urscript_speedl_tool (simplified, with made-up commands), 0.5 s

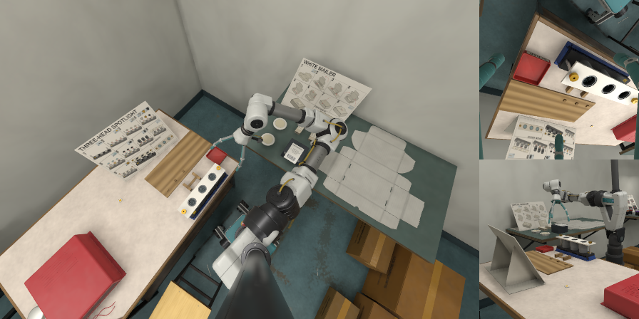R -51 764 329, -39 91 -11, -52 -32 -79, 175, tips 0 -96 200, 83 48 200, -83 48 200. Base. Camera 987, 0 93 36, 100 0 0

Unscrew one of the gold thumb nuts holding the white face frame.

speedl(in_tool([-0.021, 0.092, 0.046, 0.03, 0.27, -0.22]), a=5)
rq_move(0)
set_thumb([0.000, 0.000, 0.000])
set_index([0.000, 0.000, 0.000])
set_middle([0.000, 0.000, 0.000])
set_base([0.000, 0.000, 0.000])
